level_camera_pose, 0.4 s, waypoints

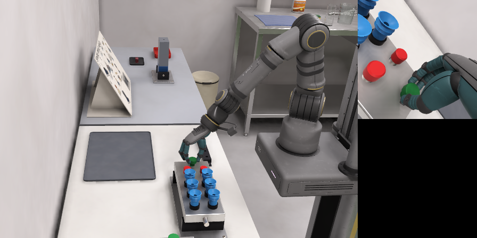R 82 711 1137, 0 100 0, -95 0 -30, 19, tips 16 22 105, 20 53 105, 5 54 105. Base. Camera 812, 2 45 89, 100 -5 0
R521678534500600500405500470019t500500500i500500500m500500500 B500500500

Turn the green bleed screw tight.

R520678535500600500427500568004t500533485i497486495m500487494
